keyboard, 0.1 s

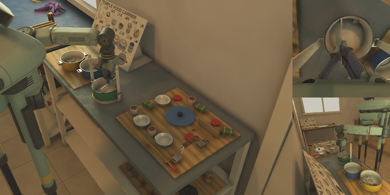R -179 885 1208, -1 100 0, -83 0 56, 2. Base. Camera 1742, 0 63 78, 100 0 0

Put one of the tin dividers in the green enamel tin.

> f6 x2
